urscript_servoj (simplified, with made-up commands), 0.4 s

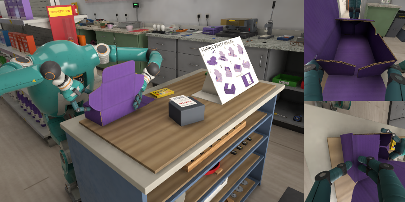R joints 105 71 -55 101 115 -75 -40, 525 -96 95, -4 56 -83, -6 83 56, 13, tips 0 -14 143, 12 16 145, -12 16 145. L joints 80 79 -48 108 131 -48 31, 509 101 47, 3 -86 -52, -100 -4 0, 126, tips 0 84 141, 12 -82 143, -12 -76 146. Torso joints 320. Base. Camera 1403 -488 513, -70 59 -41, 67 74 -5
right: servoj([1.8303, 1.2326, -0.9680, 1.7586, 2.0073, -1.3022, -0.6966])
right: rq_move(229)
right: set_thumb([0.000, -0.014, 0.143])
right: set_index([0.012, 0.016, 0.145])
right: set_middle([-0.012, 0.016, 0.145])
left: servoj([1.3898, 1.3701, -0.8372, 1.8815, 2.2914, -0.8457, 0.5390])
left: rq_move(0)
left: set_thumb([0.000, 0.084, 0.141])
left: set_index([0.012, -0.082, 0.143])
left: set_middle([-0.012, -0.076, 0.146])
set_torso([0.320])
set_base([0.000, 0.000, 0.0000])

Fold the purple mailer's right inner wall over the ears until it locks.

right: servoj([1.6236, 1.2703, -0.8499, 1.7271, 2.1953, -1.1783, -0.9123])
right: rq_move(213)
right: set_thumb([0.000, -0.020, 0.145])
right: set_index([0.012, 0.018, 0.146])
right: set_middle([-0.012, 0.019, 0.147])
left: servoj([1.3887, 1.3700, -0.8368, 1.8823, 2.2917, -0.8461, 0.5379])
left: set_thumb([0.000, 0.085, 0.140])
left: set_index([0.012, -0.084, 0.141])
left: set_middle([-0.012, -0.080, 0.144])
set_base([0.000, 0.000, 0.0001])
